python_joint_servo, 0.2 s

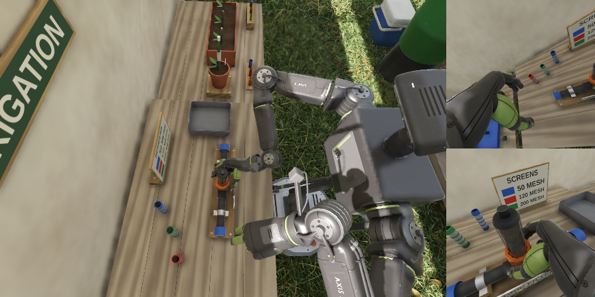R joints 88 23 -110 119 -158 86 -13, 496 -6 103, 47 53 -71, 74 -67 -1, 71, tips 15 4 125, 23 89 126, 6 89 125, -10 40 66, -22 39 59. L joints 116 54 -74 119 85 -105 71, 418 218 364, 0 0 -100, -99 -17 0, 68, tips 15 -6 125, 24 -88 126, 7 -88 125, -10 -40 66, -22 -39 59. Torso joints 403. Base. Camera 504 276 983, -1 -44 -90, -100 1 1
right.servo_j([1.529, 0.404, -1.918, 2.078, -2.749, 1.495, -0.224])
right.gripper.move(0.071)
right.move_thumb(0.015, 0.004, 0.125)
right.move_index(0.023, 0.089, 0.126)
right.move_middle(0.006, 0.089, 0.125)
right.move_ring(-0.010, 0.040, 0.066)
right.move_little(-0.022, 0.039, 0.059)
left.servo_j([2.018, 0.939, -1.286, 2.070, 1.480, -1.829, 1.235])
left.gripper.move(0.068)
left.move_thumb(0.015, -0.006, 0.125)
left.move_index(0.024, -0.088, 0.126)
left.move_middle(0.007, -0.088, 0.125)
left.move_ring(-0.010, -0.040, 0.066)
left.move_little(-0.022, -0.039, 0.059)
torso.move(0.403)
base.move(0.000, 0.000, 0.000)

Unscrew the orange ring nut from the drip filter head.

right.servo_j([1.566, 0.131, -1.935, 1.899, -2.465, 1.832, 0.110])
right.move_ring(-0.010, 0.040, 0.065)
right.move_little(-0.021, 0.039, 0.059)
left.servo_j([2.020, 0.941, -1.288, 2.071, 1.482, -1.828, 1.235])
left.move_thumb(0.015, -0.005, 0.125)
left.move_index(0.024, -0.089, 0.126)
left.move_ring(-0.010, -0.040, 0.067)
left.move_little(-0.021, -0.040, 0.059)
